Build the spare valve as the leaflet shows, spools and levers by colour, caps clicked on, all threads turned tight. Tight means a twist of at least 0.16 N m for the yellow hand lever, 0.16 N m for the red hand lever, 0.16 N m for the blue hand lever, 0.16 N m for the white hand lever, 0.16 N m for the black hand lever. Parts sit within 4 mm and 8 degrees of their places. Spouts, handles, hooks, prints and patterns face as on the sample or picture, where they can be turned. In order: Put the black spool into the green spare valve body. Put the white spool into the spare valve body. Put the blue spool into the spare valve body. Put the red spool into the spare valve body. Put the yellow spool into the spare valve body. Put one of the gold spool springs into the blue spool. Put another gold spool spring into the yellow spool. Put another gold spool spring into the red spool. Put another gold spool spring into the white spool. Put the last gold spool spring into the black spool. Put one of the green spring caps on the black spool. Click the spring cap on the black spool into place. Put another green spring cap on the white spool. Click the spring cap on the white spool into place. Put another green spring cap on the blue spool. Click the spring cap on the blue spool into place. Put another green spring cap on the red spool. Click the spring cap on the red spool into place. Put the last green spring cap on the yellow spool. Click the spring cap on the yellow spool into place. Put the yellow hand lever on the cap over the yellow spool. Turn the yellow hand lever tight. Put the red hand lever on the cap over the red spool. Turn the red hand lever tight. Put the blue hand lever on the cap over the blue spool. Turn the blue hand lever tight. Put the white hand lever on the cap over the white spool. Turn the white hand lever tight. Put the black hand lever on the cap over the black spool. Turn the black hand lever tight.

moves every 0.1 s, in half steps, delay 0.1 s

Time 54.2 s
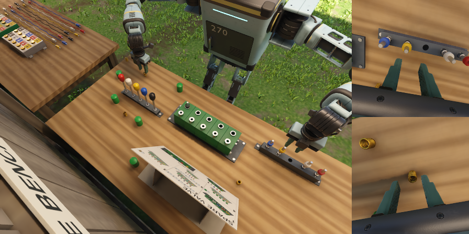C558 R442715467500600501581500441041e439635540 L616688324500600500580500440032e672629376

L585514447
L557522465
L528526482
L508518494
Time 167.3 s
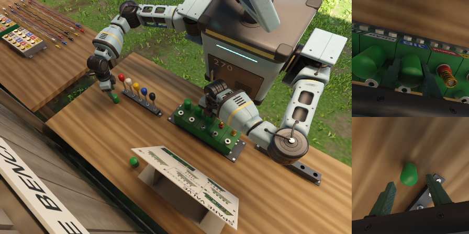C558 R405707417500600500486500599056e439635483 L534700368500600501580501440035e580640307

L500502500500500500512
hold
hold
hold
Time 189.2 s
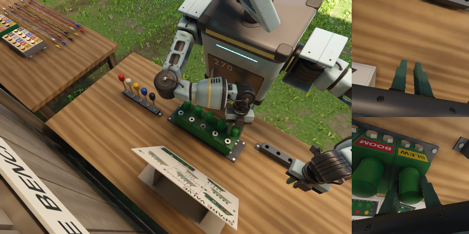C558 R559698348496595469599500488035e486650380 L602686290500600500581500441014e673630317

hold
hold
R500500500500500500512
hold
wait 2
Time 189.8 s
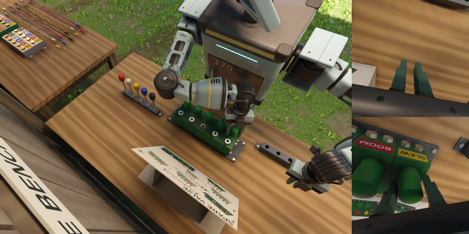C558 R559698348496595469599500488047e486650380 L602686290500600500581500441014e673630317

R500498502504500500500
R500490502508500500500
R502480504514500498500
R502468504522500496500
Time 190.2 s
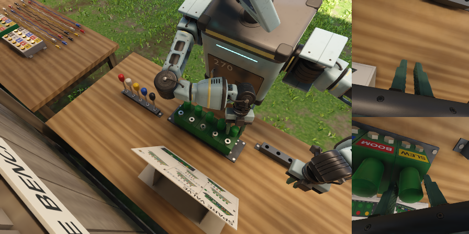C558 R559698348496596472599501488047e486650380 L602686290500600500581500441014e673630317

R500460504528500496500
R500456504530500496500e512472488
R502462504528500496500e510464486
R502474502518500498500e506468490
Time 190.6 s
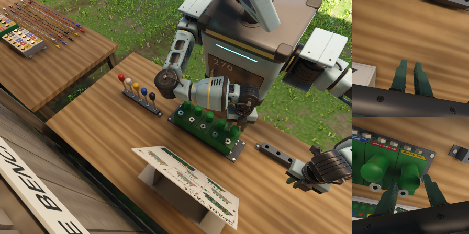C558 R559688349499600493599501489047e488644377 L602686290500600500581500441014e673630317

R502484502510500498500e502480494
hold
hold
hold
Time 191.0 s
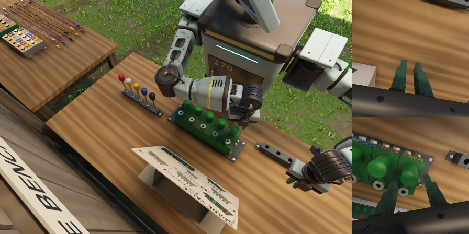C558 R560686350500600500599500489047e488641377 L602686290500600500581500441014e673631317

R500500500500500500467
hold
hold
hold
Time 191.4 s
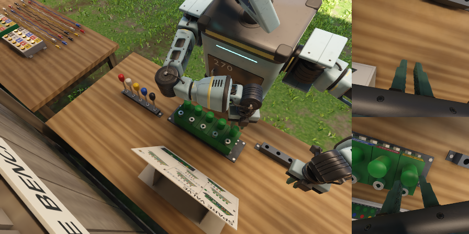C558 R560686350500600500599500489025e488641377 L602686290500600500581500441014e673631317

hold
hold
R498506500
R498516500
R500522500
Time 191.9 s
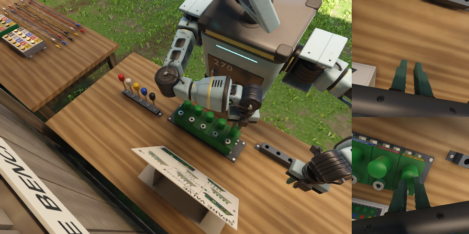C558 R559686350500600500599500489014e488641377 L602686290500600500581500441014e673631317

R500522500
R500520500
R500526500
R500530500
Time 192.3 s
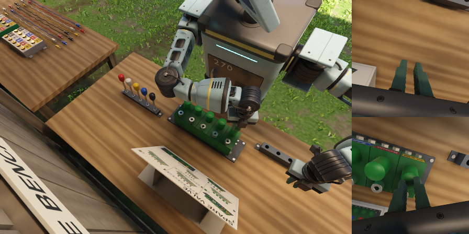C558 R559689350500600500599500489014e488643377 L602686290500600500581500441014e673630317

hold
hold
R500532500
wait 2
R498516500
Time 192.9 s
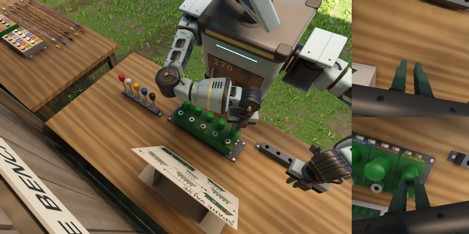C558 R559689350499600500599501489014e488643377 L602686290500600500581500441014e673631317

R498492500
R498452500e496456496
R498408500e494418494
R486392506e484404500
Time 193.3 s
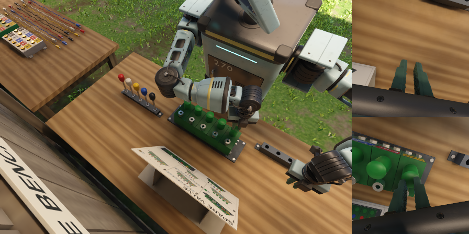C558 R559682349499600500599501488014e488634376 L602686289500600500581500441014e673630317

R468398513500502500500e470412512
R444422521500514500500e448440525
R424450529502528500500e431464537
R405480534502532500500e413468553
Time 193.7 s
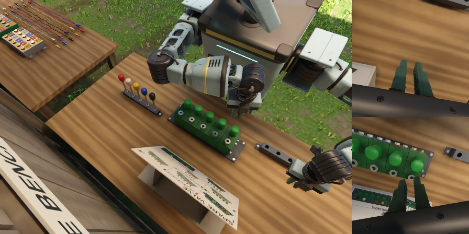C558 R552664352499600499599501484014e481621379 L602686289499600500581500441014e673630317

R397498538500532500500e409476565
R395512540502532500500e409498573
R397516540502530500500
R395516540502530500500
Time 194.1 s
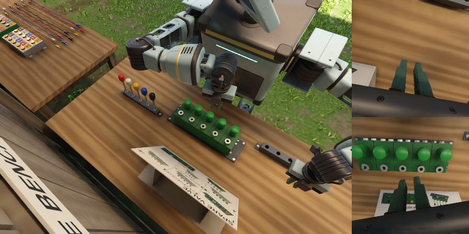C558 R531662360500600500592500461014e462618392 L602686290500600500581500441014e673630317

R395518538500530500500
R395516538500530502500
R395516540502530502532
R395516540502530500500
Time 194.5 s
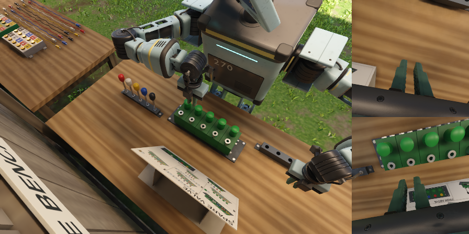C558 R505666370500600500579500438014e442622418 L602686290500600500581500441014e673630317

R395518538500528500500
R395518540500528502500
R395516540500530502500e476506606
R395516540500530500500e486504600
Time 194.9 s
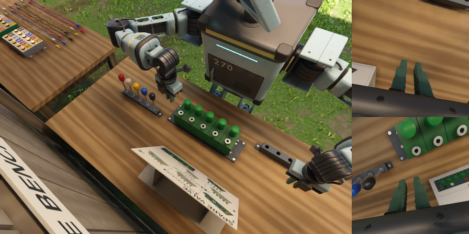C558 R482670379500600500563500423015e434625442 L602686290500600500581500441014e673630317

R395516538500530500500e492508596
R395516540500530502500e499508588
R395516540502530502500e503506580
R395516540502530500500e507506572
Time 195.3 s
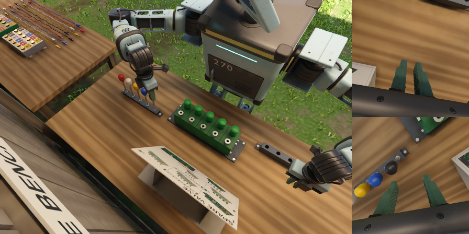C558 R462673387500600500547500412046e433627457 L602686290500600500581500441014e673630317

R395514538500530502500
R399516538500528502500
R403516538500526502500
R426512529500522500500
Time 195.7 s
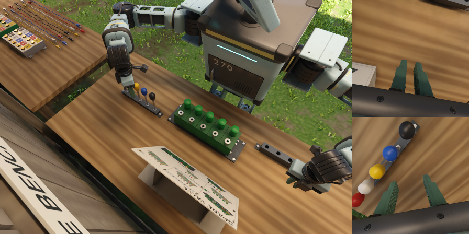C558 R440676395500600500526500403046e435628471 L602686290500600500581500441014e673630317

R454508517500514500500
R478502508500506502500
R494500502
hold
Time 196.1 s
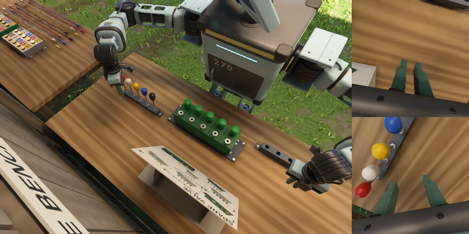C558 R428678400500600500514500401046e436629476 L602686290500600500581500441014e673630317

hold
B499500500
B490500500
B476502500
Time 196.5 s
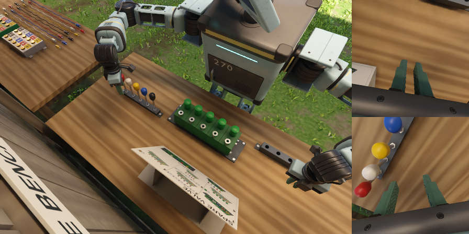C558 R428678400500600500514500401046e436629476 L602686290500600500581500441014e673630317

B464503500
B461503499
B467502499
B483501500
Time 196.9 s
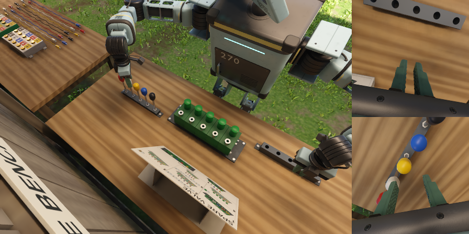C558 R439677412499600500514500401046e445629486 L612686302499600500580500441014e682630327

hold
hold
hold
hold
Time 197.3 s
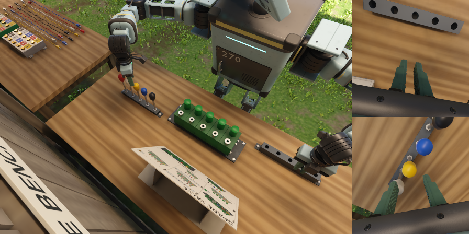C558 R439678413500600500514500401046e448629490 L612686302500600500580500441014e684630330

hold
hold
hold
hold
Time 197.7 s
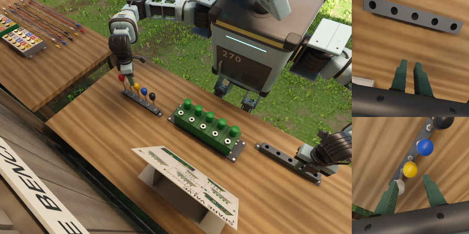C558 R439678413500600500514500401046e447629490 L613686303500600500580500441014e684630330

hold
R506512500
R510528498
R510548498
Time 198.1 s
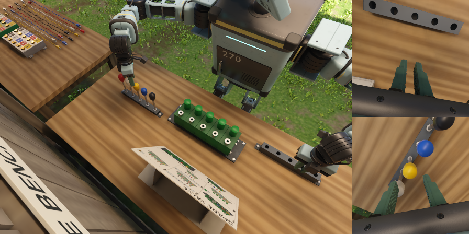C558 R440679413500600500514500401046e448629490 L613686303500600500580500441014e684630330

R508560498
R504554500
R502536500
R500518500
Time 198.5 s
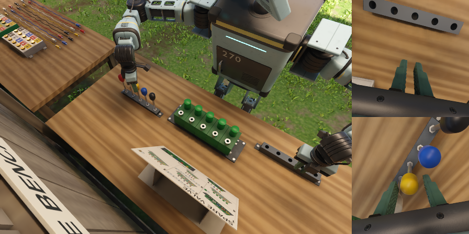C558 R442691413500600500514500401046e448632489 L613686303500600500580500441014e684630330

hold
hold
R500500500
R500500500500500500460
R500500500500500500460
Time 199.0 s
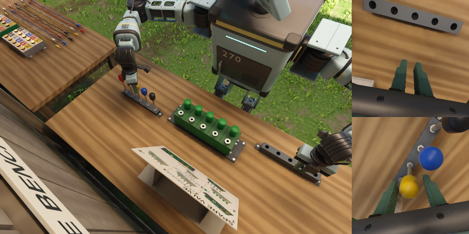C558 R442692413500600500514500401046e448633489 L613686303500600500580500441014e684630330

R500500500500500500462
hold
R500498500
R500482500
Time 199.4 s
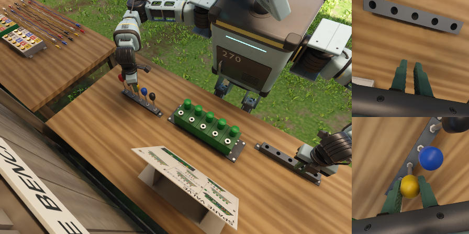C558 R442692413500600500514500401030e448633489 L613686303500600500580500441014e684630330

R500460500
R500430500
R500404498
R502392498
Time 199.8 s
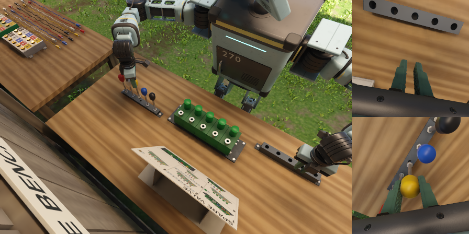C558 R442681413500600500514500401030e448631490 L613686303500600500580500441014e684630330

R502390496e496468486
R510390492
R522396484500496498500
R532420477500474498500
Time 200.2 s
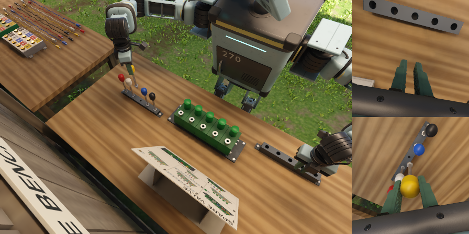C558 R443657412500600500515500401030e447624487 L613686303500600500580500441014e684630330

R540448471500448500500
R545472469500430500500
R545486469500422500500e497490464
R549496465498418500500e499484464
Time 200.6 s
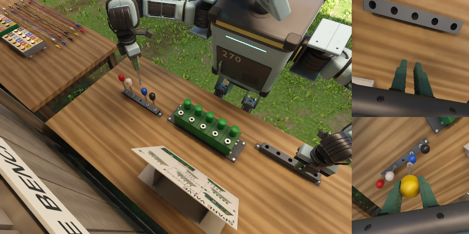C558 R452647406500600501554501416030e445621478 L613686303500600500580500441014e684630330

R555500461498416500500e499482466
R561508459500416500500e499488456
R563510457500416500500e499498448
R561512459498416500500e501504448
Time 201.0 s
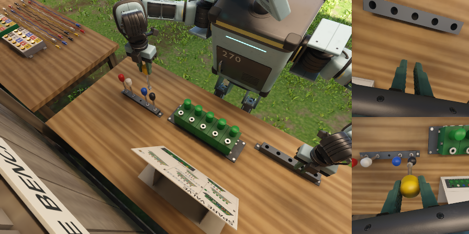C558 R464648397499600500593501464030e445618469 L613686303500600500580500441014e684630330

R563514459498416498500e505496444
R561510457498418498500e509482444
R563512457500416500500e511486438
R563510457498416500500e511496440
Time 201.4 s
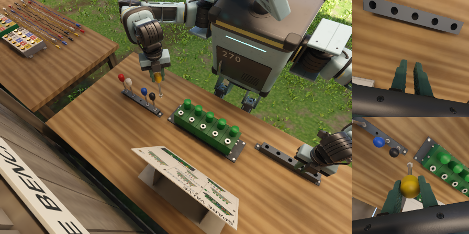C558 R479651387500600500594500534030e447616453 L613686303500600500580500441014e684630330

R563512457498416500500e513506436
R561512457498416500500e517506434
R561512457500416500500e521506432
R563512457500416500500e525506432
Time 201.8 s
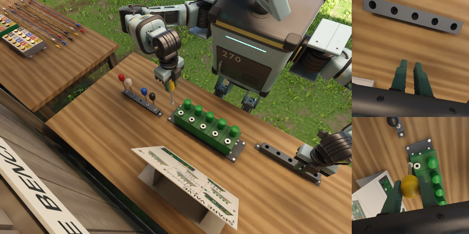C558 R491653378500600500562500579030e449616443 L613686303500600500580500441014e684630330

R563512457498416498500e527508434
R561510457498416498500e529508438
R561512459498418500500e533510439
R563512459498416500500e537508439
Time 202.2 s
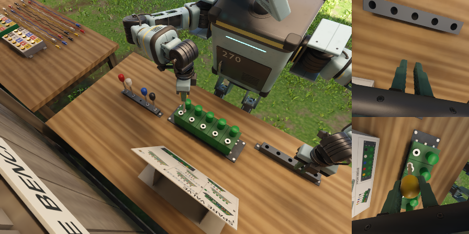C558 R505656369500600500502500600030e455618428 L613686303500600500580500441014e684630330

R563514459498416500500e539510441
R561512457498416500500e543510443
R561510457498416500500e545508445
R561512459498416498500e547506447
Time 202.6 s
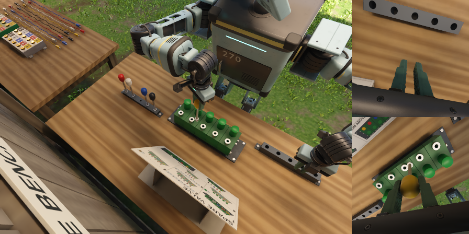C558 R520659358499600500436500577030e467620411 L613686303500600500580500441014e684630330

R561514459498418498500e549508451
R561508457498418500500e553504453
R561510457498416500500e557504455
R561514459498416500500e557506457
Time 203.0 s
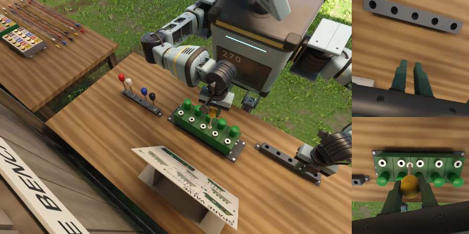C558 R534662349500600501403500523030e479622401 L613686303500600500580500441014e684630330

R561512459498416500500e559504461
R561514459498418500500e561504463
R557508461498424498500
R542508471498440498500
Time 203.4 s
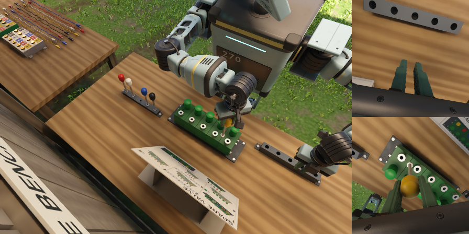C558 R545664341499600500405500470030e489623394 L613686303500600500580500441014e684630330

R526504480498460500500
R512502490500480500500
hold
hold
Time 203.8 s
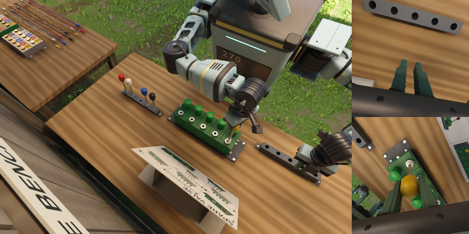C558 R550665337500600500415500447030e496623391 L613686303500600500580500441014e684630330

hold
R500500504498500500500
R498502508
R498506506
R498510502
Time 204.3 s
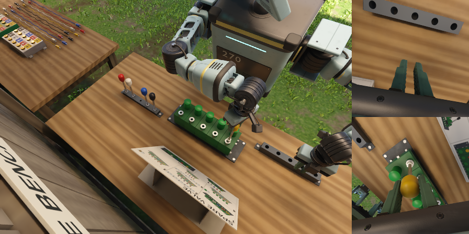C558 R550666339500600499415500447030e495624391 L613686303500600500580500441014e684630330

R500512500
R500512500
R500510500
R500508500
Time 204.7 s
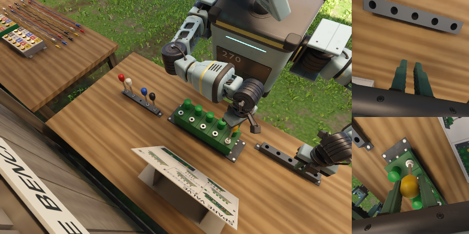C558 R550668339500600500415500447030e495625391 L613686303500600500580500441014e684630330

R496504498
R494504498500508500500
R496504498500546500500
R496504498502588500500e498498500
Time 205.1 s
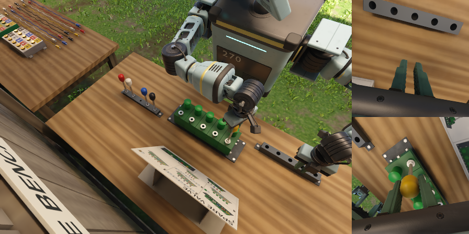C558 R551669339500600500415500448030e495626391 L613686303500600500580500441014e684630330

R496504498502608500500
R496504498502610500500
R496504498502612500500
R496504496502612500500e502498500
